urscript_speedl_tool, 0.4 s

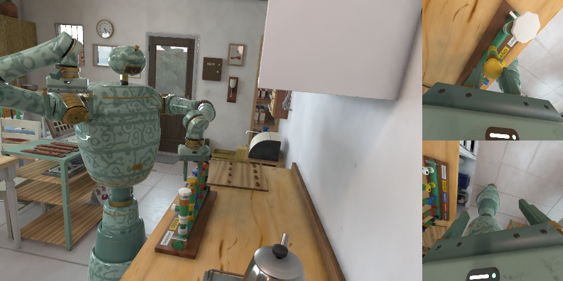R -446 177 841, 0 100 0, -94 0 -34, 110. L -39 391 905, 0 100 1, -98 0 -21, 41. Base. Camera 619, 2 26 97, 100 -8 0

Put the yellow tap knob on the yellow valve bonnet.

speedl(in_tool([-0.001, 0.000, 0.000, 0.00, 0.00, 0.00]), a=5) # right
rq_move(0) # right
speedl(in_tool([0.001, 0.000, 0.063, 0.00, 0.00, 0.00]), a=5) # left
rq_move(184) # left
set_base([0.000, 0.000, 0.000])
